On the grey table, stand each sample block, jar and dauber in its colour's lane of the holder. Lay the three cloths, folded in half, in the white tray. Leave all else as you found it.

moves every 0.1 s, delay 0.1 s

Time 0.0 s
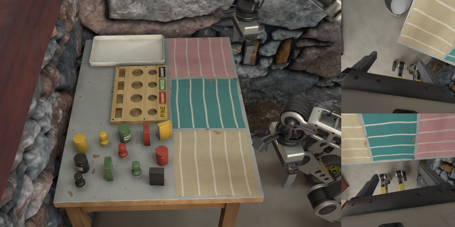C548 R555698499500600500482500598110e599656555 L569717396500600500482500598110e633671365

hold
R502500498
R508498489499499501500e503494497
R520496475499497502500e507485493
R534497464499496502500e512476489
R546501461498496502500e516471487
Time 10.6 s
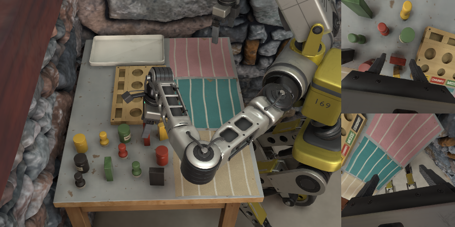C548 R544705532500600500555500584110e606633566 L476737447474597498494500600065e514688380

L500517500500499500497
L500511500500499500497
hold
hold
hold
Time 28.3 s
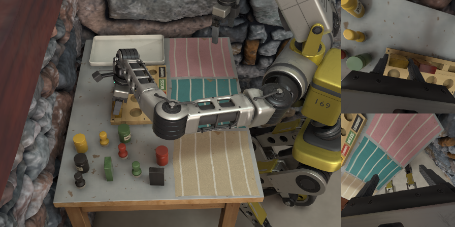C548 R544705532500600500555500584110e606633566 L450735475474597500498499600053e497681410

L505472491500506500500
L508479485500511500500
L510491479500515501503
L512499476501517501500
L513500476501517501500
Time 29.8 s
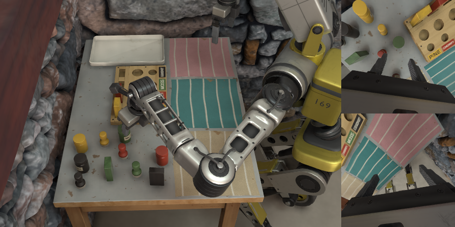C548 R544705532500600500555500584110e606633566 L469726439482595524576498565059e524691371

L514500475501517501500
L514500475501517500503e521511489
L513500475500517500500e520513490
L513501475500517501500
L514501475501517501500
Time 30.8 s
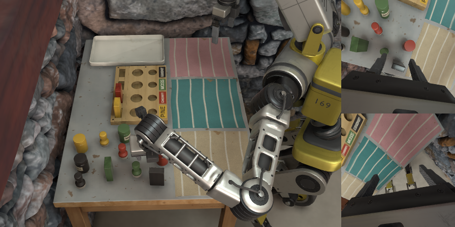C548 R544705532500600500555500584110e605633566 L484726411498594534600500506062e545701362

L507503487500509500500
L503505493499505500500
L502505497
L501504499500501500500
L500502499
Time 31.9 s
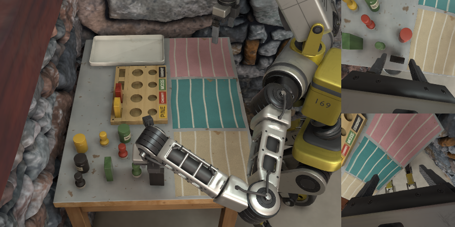C548 R544705532500600500555500584110e605633566 L486730407502594534600500496062e548702361

L500521500e506504499
L500524501e506502499
L500523501e506503499
L500517500
L500510500
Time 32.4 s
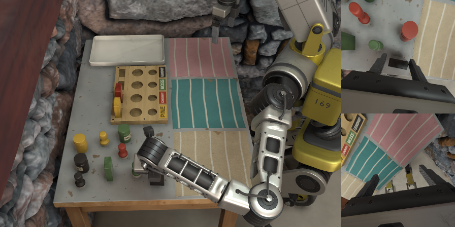C548 R544705532500600500555500584110e606633566 L486742408502594534600500496062e551704361

L501505500
hold
hold
L500500500500500500469
hold
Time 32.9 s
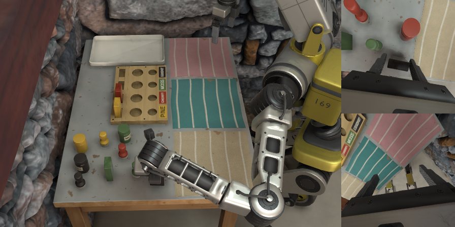C548 R544705532500600500555500584110e606633566 L487743408502594534600500496054e551704361

hold
hold
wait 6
L500495500
L500489500
L500480500
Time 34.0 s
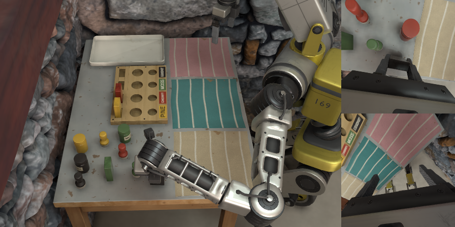C548 R544705532500600500555500584110e606633566 L487741408501594534600500496044e551704361

L500471500
L500463500
L499461502500499500500
L495469514500495500500
L491479527500490500500
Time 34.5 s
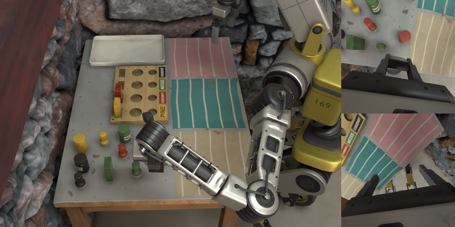C548 R544705532500600500555500584110e605633566 L486723410500594534600500499044e545700362

L489490536500487500500
L487497539500485500500
L487500541501484500500
L487500541501484500500
L487501541500484500500
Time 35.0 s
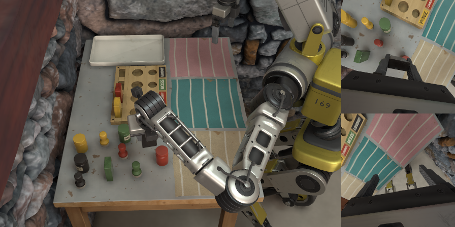C548 R544705532500600500555500584110e605633566 L479720431491594533596500527044e532694366

L487501541500484500500
L487500540501484500500
L486500540501484500500
L486500540500484500500
L487500540500484501500
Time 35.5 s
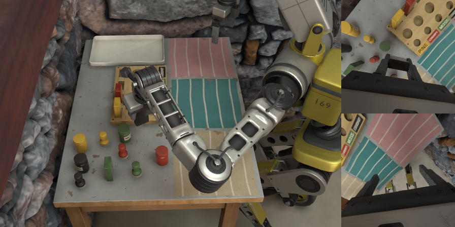C548 R544705532500600500555500584110e606633566 L471721454482594528584500555044e516688378

L487500540500484501500
L487500540500484500500
L487500540500484500500e476487535
L487500540501484501500
L487499540501484501500
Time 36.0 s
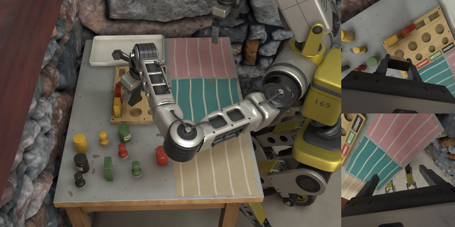C548 R544705532500600500555500584110e605633566 L464721476473594521563500578044e502681397

L488501540500485500500
L488500540500485500500
L488500540500484500500
L487500540500484500500e492492548
L488500540501484501500e496491547
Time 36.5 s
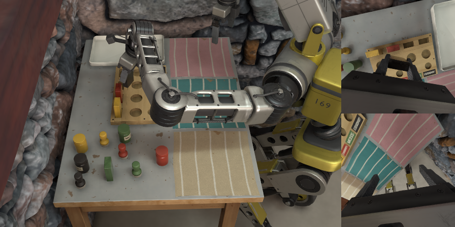C548 R544705532500600500555500584110e605633566 L457721499469594512537500593044e494677423

L488499540501484501500
L488500539500485501500
L488500540500485500500
L488501539500485500500
L490510533501487501500
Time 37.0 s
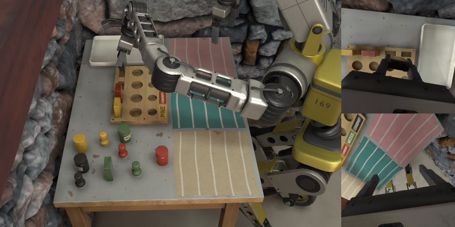C548 R544705532500600500555500584110e606633566 L451721521467594502508500600044e497676453

L492521524501490501500
L495528513500495501500
L498529504
L499522500
L500513499
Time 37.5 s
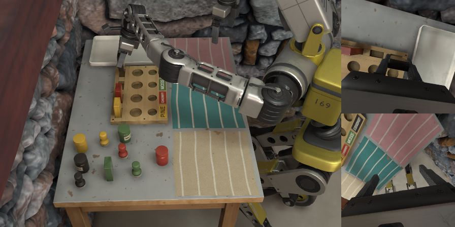C548 R544705532500600500555500584110e606633566 L449734527466594499498500600044e499684463

L500506500
L500502500
L500501500
hold
hold
hold
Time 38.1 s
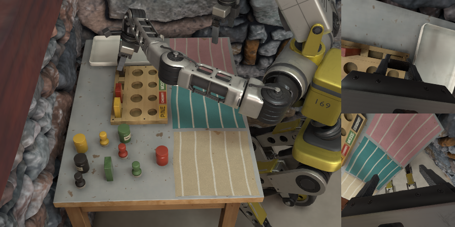C548 R544705532500600500555500584110e606633566 L449736527466594499498500600044e499685463

L501501500
L501502499
L501504499
L500505500
L500505500
L500505500
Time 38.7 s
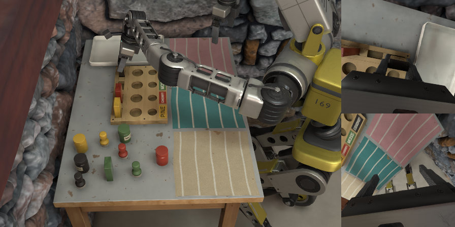C548 R544705532500600500555500584110e606633566 L449738527466594499498500600044e499686462

L500505500
L500500500
hold
hold
hold
hold
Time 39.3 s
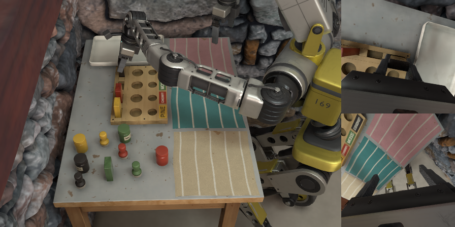C548 R544705532500600500555500584110e606633566 L449738527466594499498500600044e499686462

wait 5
L499501500
L499502500
L500504500
L500504500
L500503499
L500503500
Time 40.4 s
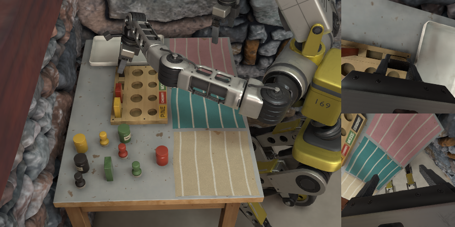C548 R544705532500600500555500584110e606633566 L449740527466594499498500600044e499686462

L500504500
L500504500
L500504500
L500504500
L500504500
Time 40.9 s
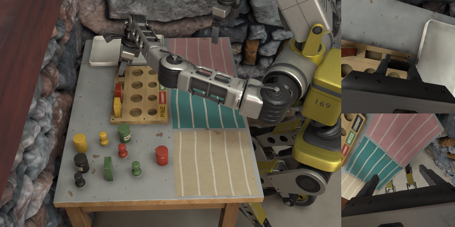C548 R544705532500600500555500584110e606633566 L449742527465594499498500600044e499687462

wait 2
L500502500500500499510
L500501500500500499509
L500500500
L500498500
L500495500
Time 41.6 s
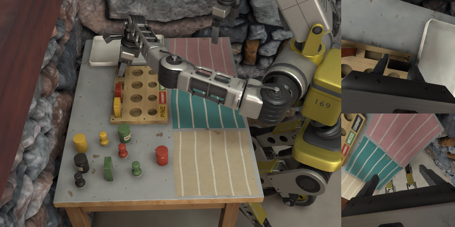C548 R544705532500600500555500584110e606633566 L449742527466594499498500600053e499688462

L500490500
L500481500
L500473498
L500470491
L500473480500499500500
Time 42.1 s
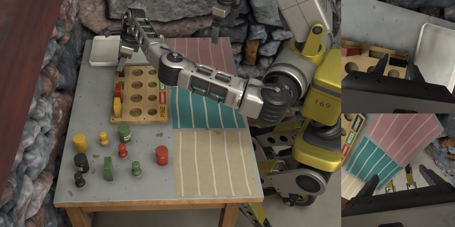C548 R544705532500600500555500584110e606633566 L449732526466594500499500600053e498683461

L500484468e490488464
L500495459500499499503e489493456
L500500454500499498500e491498452
L500500454e494500453
L500501454e497502455
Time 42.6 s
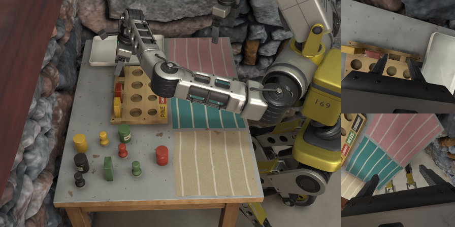C548 R544705532500600500555500584110e606633566 L449726506467594500497499600056e493679437

L500501454500499498500e500501458
L500500454
L500500454499499499500
L500500454499499499503
L499500455500499498500
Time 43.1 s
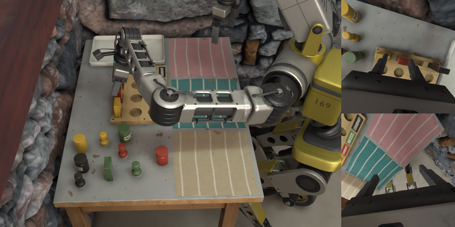C548 R544705532500600500555500584110e606633566 L449727481469595499496500600056e496681413

L500500454
L500501454
L500500454500499499500
L500500455500499498500
L500500455499499498503
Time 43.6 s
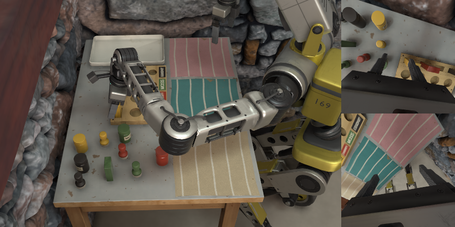C548 R544705532500600500555500584110e606633566 L449726455471596499494499600059e504684394

L500501454
L500500454500499499500
L500500454
L500501454500499499500
L500501456
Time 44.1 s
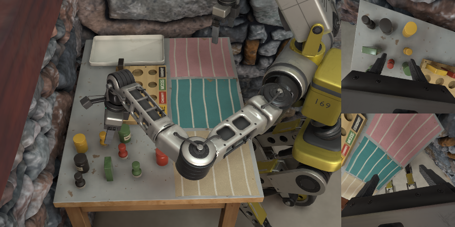C548 R544705532500600500555500584110e606633566 L449727430473596499493499600062e515688379

L500501462500499499500
L500502469
L500504480499500499500
L500505491
L499504497
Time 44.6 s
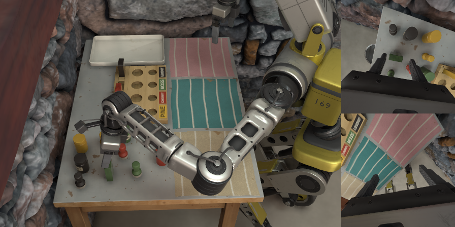C548 R544705532500600500555500584110e606633566 L449728413474597498492500600062e521690374

hold
hold
hold
L500504500
L500508500
L501516500
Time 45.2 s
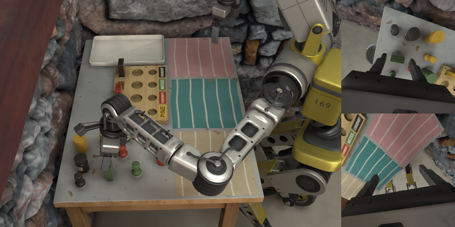C548 R544705532500600500555500584110e606633566 L448730413474597498492500600062e521690374

L501522500
L500524500
L499523500
L500517500500501500500
L500510500
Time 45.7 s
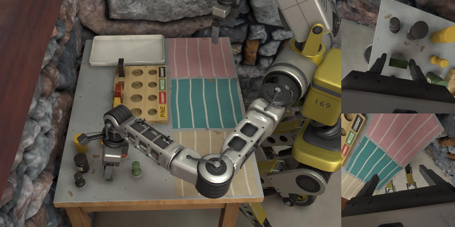C548 R544705532500600500555500584110e606633566 L448741413474597498492500600062e522691373

L500505500
hold
hold
L500500500500500500469
hold
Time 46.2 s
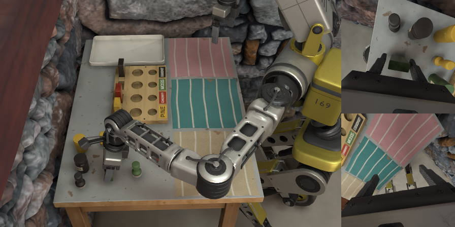C548 R544705532500600500555500584110e606633566 L448743413474597498493500600062e522691373

hold
hold
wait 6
L500495500
L500489500
L500479500
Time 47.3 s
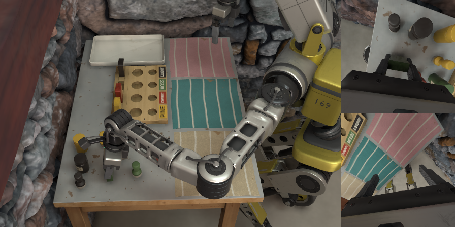C548 R544705532500600500555500584110e606633566 L449742413474597498493500600044e522691373

L500470500
L500463500
L500460502
L500466513
L500476525
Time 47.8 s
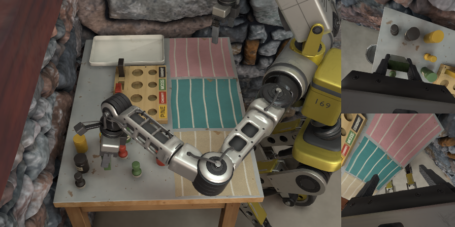C548 R544705532500600500555500584110e606633566 L449724413474597498493500600044e519689375

L500488535
L500497541500501500500
L500500544
L500500544501501500500
L501500543e482492524
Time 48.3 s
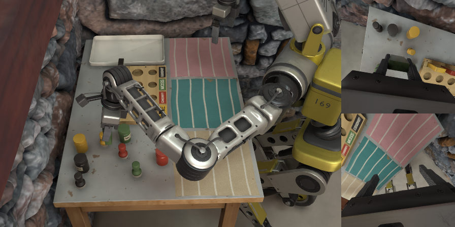C548 R544705532500600500555500584110e606633566 L449719435474597498494501600044e509687386

L501500543e482491526
L500499544500501501500e483493527
L500501544
L500501543500501500500
L500500543
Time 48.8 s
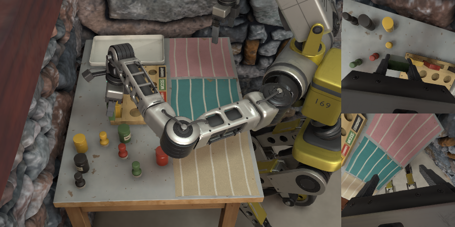C548 R544705532500600500555500584110e605633566 L449719459474597498495500600044e499683402

L500500543
L500499543501501500500
L501499544
L501500544e494494536
L500500543500501501500
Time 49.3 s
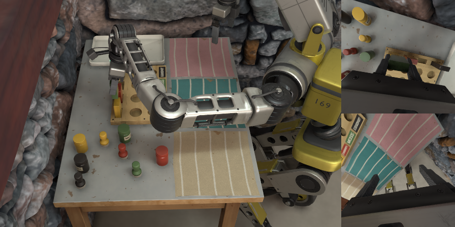C548 R544705532500600500555500584110e605633566 L449719483475597499496500600044e494681422

L500499543
L501500543500501500500
L501502542
L500514532
L500527521
